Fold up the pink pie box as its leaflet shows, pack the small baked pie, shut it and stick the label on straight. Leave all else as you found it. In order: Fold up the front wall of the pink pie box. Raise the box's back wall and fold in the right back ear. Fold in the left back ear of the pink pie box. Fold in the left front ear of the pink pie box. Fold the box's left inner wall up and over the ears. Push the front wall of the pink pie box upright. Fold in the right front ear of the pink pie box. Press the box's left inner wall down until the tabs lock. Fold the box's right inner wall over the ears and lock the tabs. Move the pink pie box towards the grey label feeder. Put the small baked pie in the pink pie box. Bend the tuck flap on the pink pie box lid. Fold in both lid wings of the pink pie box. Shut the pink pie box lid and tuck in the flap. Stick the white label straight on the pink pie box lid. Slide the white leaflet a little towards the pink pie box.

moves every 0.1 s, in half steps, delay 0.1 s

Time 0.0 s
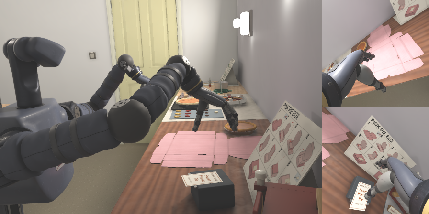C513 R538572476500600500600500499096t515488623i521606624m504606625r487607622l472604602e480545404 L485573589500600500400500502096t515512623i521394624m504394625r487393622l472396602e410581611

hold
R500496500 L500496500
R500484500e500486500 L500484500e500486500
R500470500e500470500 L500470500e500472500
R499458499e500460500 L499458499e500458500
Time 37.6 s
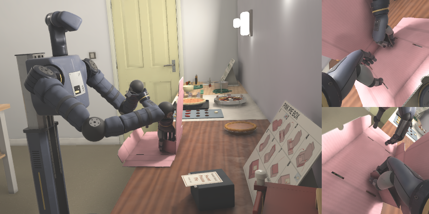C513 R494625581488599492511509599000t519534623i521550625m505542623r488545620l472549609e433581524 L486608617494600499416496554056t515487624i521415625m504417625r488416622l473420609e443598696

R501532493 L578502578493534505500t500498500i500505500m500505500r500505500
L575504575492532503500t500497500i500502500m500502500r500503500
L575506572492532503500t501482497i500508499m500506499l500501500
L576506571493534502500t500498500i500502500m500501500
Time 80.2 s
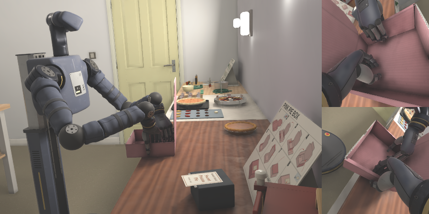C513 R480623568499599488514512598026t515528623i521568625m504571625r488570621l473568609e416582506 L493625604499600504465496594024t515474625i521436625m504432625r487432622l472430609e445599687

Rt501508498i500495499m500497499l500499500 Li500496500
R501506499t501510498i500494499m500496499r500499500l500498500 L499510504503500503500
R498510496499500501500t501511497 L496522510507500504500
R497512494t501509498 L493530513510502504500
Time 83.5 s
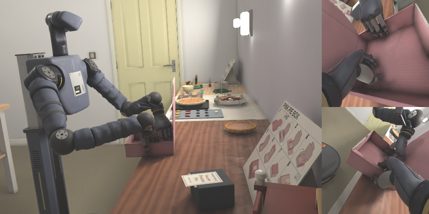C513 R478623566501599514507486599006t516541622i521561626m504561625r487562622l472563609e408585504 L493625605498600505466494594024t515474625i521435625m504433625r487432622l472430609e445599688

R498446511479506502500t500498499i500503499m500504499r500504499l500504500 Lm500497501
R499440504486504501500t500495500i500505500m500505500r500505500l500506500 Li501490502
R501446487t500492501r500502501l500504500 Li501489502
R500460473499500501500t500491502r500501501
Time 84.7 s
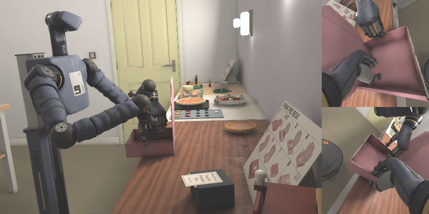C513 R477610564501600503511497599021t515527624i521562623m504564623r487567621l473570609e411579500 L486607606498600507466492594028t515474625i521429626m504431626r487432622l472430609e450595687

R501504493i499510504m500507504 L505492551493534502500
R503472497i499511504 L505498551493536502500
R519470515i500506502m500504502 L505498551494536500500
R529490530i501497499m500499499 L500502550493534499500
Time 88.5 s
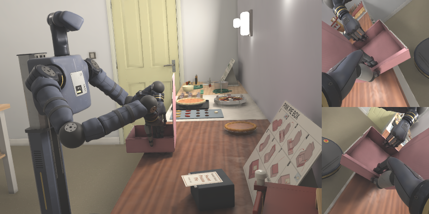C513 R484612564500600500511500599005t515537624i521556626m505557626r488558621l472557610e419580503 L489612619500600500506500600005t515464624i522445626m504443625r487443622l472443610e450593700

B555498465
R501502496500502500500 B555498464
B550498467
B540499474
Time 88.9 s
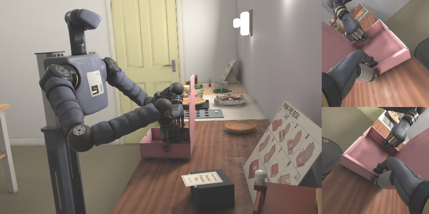C513 R501613546499600500522500598005t515537624i521556626m505557626r488558621l472557610e428580493 L512613600500600500517500599005t515464624i522445626m504443625r487443622l472443610e481593685

B527499482
R496498502t501515494r500499500l502497499 L497498506 B512500492
R494496503
hold
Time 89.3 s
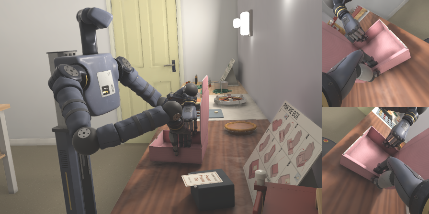C513 R510614535499600500528500596005t515537624i521556626m505557626r488558621l473557610e433580487 L523613588499600501523499597005t515464624i522445626m504443625r487443622l472443610e497593676

hold
hold
hold
hold
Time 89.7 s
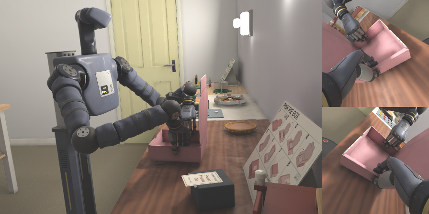C513 R509613536500600500528500596005t515537624i521556626m505557626r488558622l473557610e433580487 L522613589500600501522500597005t515464624i522445626m504443625r487443622l472443610e496593676

hold
hold
hold
R521500484500508500500 L533500479500508500500
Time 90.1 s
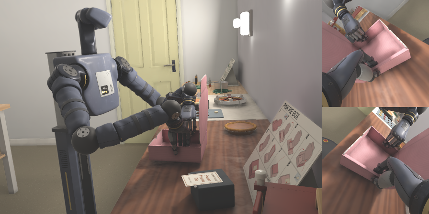C513 R509613536500600500528500596005t515537624i521556626m505557626r488558622l473557610e433580487 L522612589500600500522500597005t515464624i522445626m504443625r487443622l472443610e496593676

R540500469500516500500 L566500461500514500500
R552500461500518500500 L582500450500516500500
R552502461500518500500 L580500449500516500500
R548500463500518500500 L577498452499516499500
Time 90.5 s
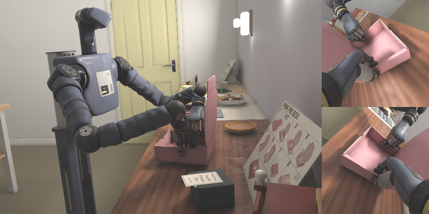C513 R516613531499600500536500593005t515536624i521556625m505557626r488558622l473557610e436579488 L534613582499600501531499595005t515464624i522445626m505444625r487443622l472444610e503589666

R545500466500518497500 L575500455499516499500
R543508469500518497500 L572508455499514499500
R537518472500516500500 L564518461499512499500
R522524482l500498499 L539526476
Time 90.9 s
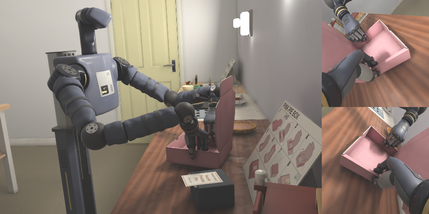C513 R526614523500600500548500588005t515536624i521556625m505557626r488558622l473557610e441578490 L550613572499600500542500591005t515464624i522445626m505444625r487443622l472444609e512580648

R507522495 L512526492500502497500t501483494i499509497r500503499l501502499
R497514503 L500516503
hold
hold
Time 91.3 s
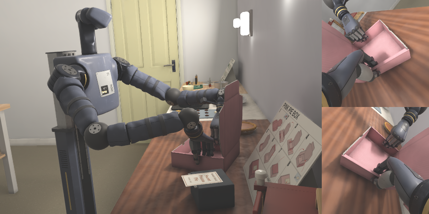C513 R529618521500600500551500586005t515536624i521556625m505556625r488558621l473557609e442578491 L555618569500600500546500589005t515464624i522445626m505444625r487444621l473444609e513576641

hold
Rt501512496i500494498m500497499l501499500 L501504501t500487496i499507498m500503499l500501500
R501502499t500504499i500498500m500499500l500499500 L501502501t500496499i500502499m500501500r500501500
R501500499t500499500i500501500m500501500r500501500l500501500 L501500501t500501500i500499500m500499500r500499500l500499500
R500496500t500498500i500502500m500502500r500502500l500502500 L501492501t500502500i500498500m500498500r500498500l500498500
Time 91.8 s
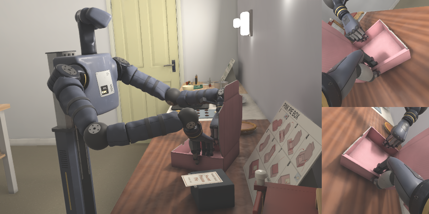C513 R529618521500600500551500586006t515536624i521556626m505557626r488558621l473557609e442578491 L555617569500600500546500589006t515465625i522445626m504444625r487443622l472443609e513576641

R499478499t500497500i500503500m500503500r500504500l500502500 L500454503t500503500i500497500m500497500r500496500l500498500
R499458499t500496500i500504500m500504500r500505500l500504500 L502414504500496500500t500504500i500496500m500496500r500496500l500496500
R499448501t500489500i500514499m500510499r500510500l500511500 L514404521500490503500t500511500i500485499m500489500r500491500l500489500
R500450503t500481500i499519498m500523498r500515500l499517501 L528422543499482504500t500517500i499483499m500483500r500485500l500480499
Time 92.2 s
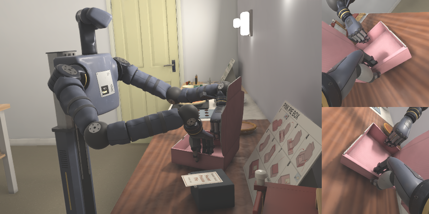C513 R529614521500600500551500586013t515532624i521560626m504561626r488562621l473560609e443577490 L556608569500600500545500589013t515469625i522441626m504440626r487439622l472440610e514574643

R502452504500502500500t500476500i499527497m500528497r500520501l499525500 L545456563499472507500t500523500i499478500m500481500r499480500l501475499
R502454510501504499500t500474500i499536495m500532496r500526499l498524498 L555484576500464508500t500525500i499475500m500478501r500473499l501469493
R502458518506508497500t501477500i499537494m500523500r501527499l500520495 L557498577500462508500t500522499i500473499m500475500r501471499l501473489
R504462525507512495500t500483499i500518499m500512501r501527495l500512495 L555500573499462507500t500519498i500481498m500477499r502474496l503481488
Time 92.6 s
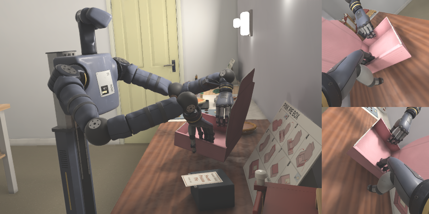C513 R530603522501600501552499585072t515506625i520594623m504593623r487590622l471588609e444574489 L564597581495600500527502596063t515493625i521414626m504417626r487412622l473407608e517570650

R505474532507514495500t500490498i501497503m500504502r501520495l501509496 L552500567499462507500m500485498r502482495l501489492
R506484538510514495500i501491504r500505499l500508496 L551500566502462507500i500496499m500493499r500487496l498499499
R506492535510512495500i501487506r499493503 L551500566502460507500m499499500r499497500l498504503
R503496530508512494500i501483508r499490504l500502499 L555498567500456506500r497504503l498505504
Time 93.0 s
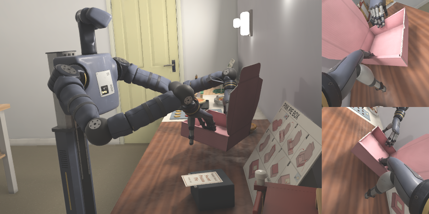C513 R532596530505600507560492580096t515489623i520619618m503610624r488617618l472603603e444574490 L574597595489599497501503600096t515512623i522393624m506390624r494376614l474390598e517569658

R500498527508514494500i501479509m501493502e486512498 L556498569500454506500i498503501m497507502r494506505
R495500523510514495500i501475510m502489502r500490503 L559500571502450507500i497504501m494509502r490511508
R492502517510514495500i502470511m503486502r500488504 L562498574502442507500i497504501m492512503r489516510l500501500
R491504513508514494500i502466513m503483503r501485505 L565498577503436508500i497503501m491514503r485527515
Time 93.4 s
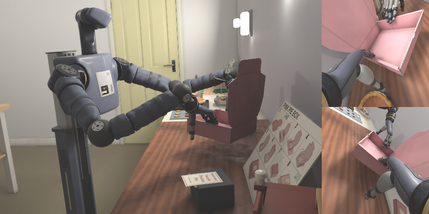C513 R535594541509599513567484572096t515488623i520623616m502617623r487619617l472605602e446577492 L581597603485599495482503598096t515512623i523393624m510385623r499367608l472395602e518568662

R500500500500500500500i502464514m503479503r501480507 L500500500500500500500t500499501i498502501m491516503r484528515l500501501
R495500485499496501500i502461514m504475504r501477508 L493500493500506497500m491516503r484531515
Ri501467509m503481501r501482505 Li501500500m493512501r486527510
Li501499500m495507500r490527507
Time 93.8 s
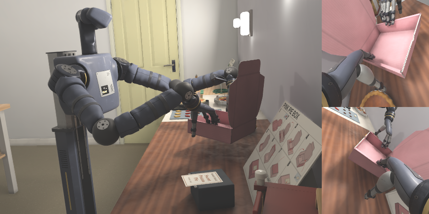C513 R537594546508599513570485570096t515488623i522607624m504605625r487606622l472605602e448577495 L580596603485599495487503599096t515512623i520396625m505398626r493382617l472396602e518567661

Ri500476505m501489500 Lm495505499r489529507
Ri499477505m500490500 Lm495503499r489530506
Rm500491500r500492501 Lm495501499r489531505
Lm495499499r489531505
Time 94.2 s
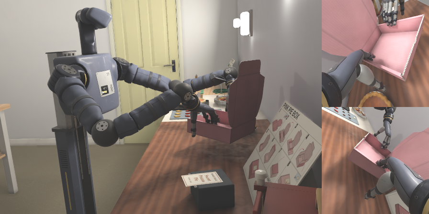C513 R537594546510598515569483570096t515488623i522605625m505603626r488604623l472605602e448577495 L580596603484599494484504599096t515511623i521396625m504402626r493387619l472397603e518568661

R488504483m500492500r500492501 Lm495497499r489531505
Rr500492501 Lm495496498r489532505
Ri499477505m501493500r500492501 L519502521m495494498r489532505
Rm501493500r501492502 Lm495493498r489532504
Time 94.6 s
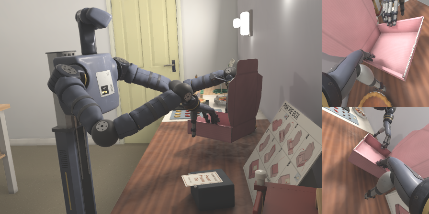C513 R537594546510598515569483570096t515488623i522605624m504604626r487606622l472605602e448577495 L580596603484599494484504599096t515511623i521395625m503402626r492391620l472397603e518568661

Rr501492502 Lm498494499r488531504
Rm501493500 L519502521503482500500m501496500
Lr488530503
Lr487529502
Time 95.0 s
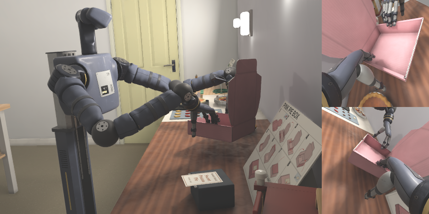C513 R537594546510598515569483570096t515488623i521606624m504605625r487607621l472605602e448577495 L580596602484599494485504599096t515511623i521396625m503396625r492395622l472397603e518568661

Rm501493500
Rm501494500 Lr487528502
hold
Lr487527502
hold
Lr486527502
Rm501495500r502491502 Lr486526502
hold
Ri499476505
Lr486526501
Lr486525501
Rm501495501
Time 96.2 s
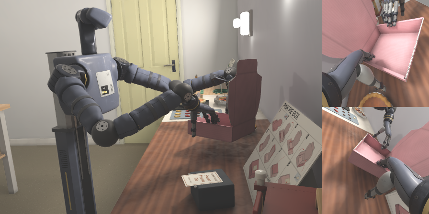C513 R537594546510598515569483570096t515488623i521606624m504606625r488607621l472605602e448577495 L580596602484598493485504599096t515511623i521396625m504395625r492396622l472397603e518568661

hold
L518502522r486524502
Ri499475505
R488506483 L518504522
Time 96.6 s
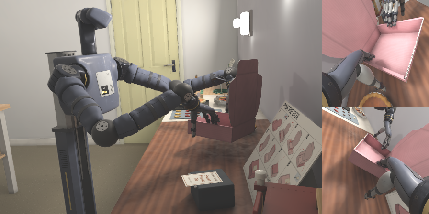C513 R537594546510598515569483570096t515488623i521607624m504606626r488608621l472605602e448577495 L580596602484598493484504599096t515511623i521396625m504395625r492396621l472397603e518568661

R486516479500500497500 L515514519
R485530475i499474505m501494500r501490503 L512524514504482498500r486523502
R480544465501498496500r501489503 L503538506507480495500
R473556456503496494500 L494550495505478494500
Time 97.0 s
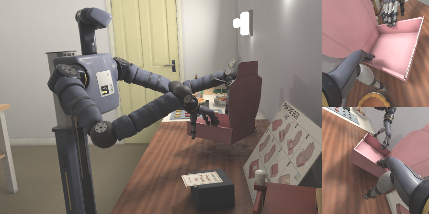C513 R537597546511598515569482570096t515488623i521607624m504607626r487608621l472605602e446579495 L579598602484599494484504599096t515511623i521395625m504395625r492396621l472397603e517570661

R471560449503496494500i499473505m501494500 L485552486505476494500r485522502
R470558445501496496500 L481546482505476494500
R467548439501494496500 L479534478504476496500
R462536432501492496500r501490501 L476524473503476497500
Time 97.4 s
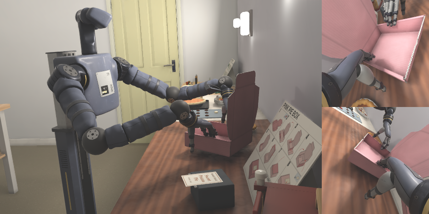C513 R533608539513598517566479572096t515488623i521605624m504605625r487607622l472605602e438584493 L573608595488599495479502598096t515511623i521395625m504395625r491396621l472397603e512578663

R462524426500490497500i500475505m501496500 L473514467503476497500
R460516422499490499500 L472508466504476498500r485521503
R460510419499490499500 L472504466503476500500
R459510421500490500500m501497500r502492502 L472506468501476499500r485520503
